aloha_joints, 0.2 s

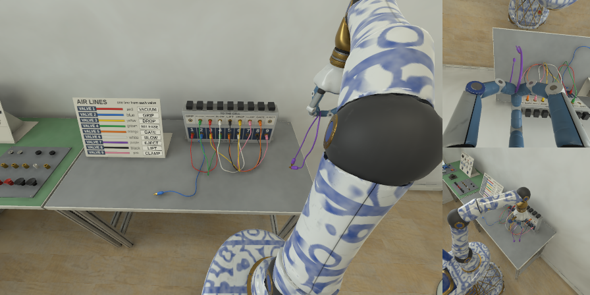R joints 0 10 -23 77 4 95 -86, 448 -133 1264, -1 0 -100, 44 90 0, 0, tips 0 -9 133, 5 5 133, -7 4 134. Torso joints 571. Base. Head 0 48. Camera 19 151 1594, 67 0 -74, 0 -100 0
[0.004, 0.180, -0.396, 1.335, 0.069, 1.650, -1.500, 0.00, 0.000, -0.009, 0.133, 0.005, 0.005, 0.133, -0.007, 0.004, 0.134, 0.571, 0.000, 0.000, 0.000, 0.000, 0.836]

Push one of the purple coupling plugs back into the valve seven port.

[0.070, 0.244, -0.417, 1.276, 0.092, 1.645, -1.578, 0.00, 0.000, -0.001, 0.127, -0.004, -0.002, 0.125, 0.004, -0.002, 0.125, 0.571, 0.000, 0.000, 0.000, 0.000, 0.836]
